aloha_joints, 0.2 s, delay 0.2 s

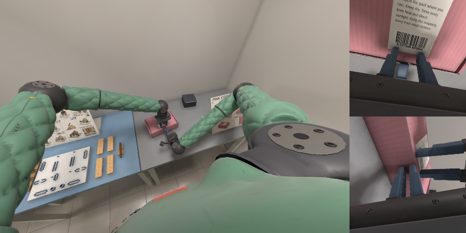R joints 59 49 -121 120 -34 -83 30, 592 -221 61, 94 -1 -33, 33 -1 94, 9. L joints 85 0 -121 90 83 -59 93, 631 -223 83, 1 0 -100, -2 -100 0, 35. Torso joints 924. Base. Head -29 50. Camera 131 -43 828, 55 -31 -77, -49 -87 0
[1.485, -0.006, -2.117, 1.569, 1.453, -1.024, 1.618, 0.32, 1.024, 0.861, -2.115, 2.097, -0.601, -1.448, 0.517, 0.08, 0.924, 0.000, 0.000, 0.000, -0.507, 0.874]

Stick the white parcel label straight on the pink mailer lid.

[1.523, 0.025, -2.105, 1.620, 1.477, -1.036, 1.630, 0.43, 1.059, 0.910, -2.118, 2.176, -0.510, -1.415, 0.473, 0.15, 0.926, 0.000, 0.000, 0.000, -0.507, 0.874]
